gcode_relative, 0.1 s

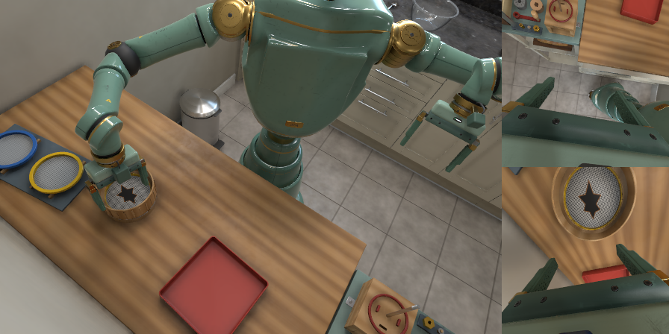R 489 -457 162, 20 8 -98, -74 66 -10, 110. L 367 288 322, 34 -21 -92, -55 -83 -2, 110. Base. Camera 849 -188 891, -55 6 -83, -7 99 12

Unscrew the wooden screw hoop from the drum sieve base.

T1 G91 G1 X-8.1 Y-16.2 Z1.7 A0.2 B2.6 C-9.6 S110.0
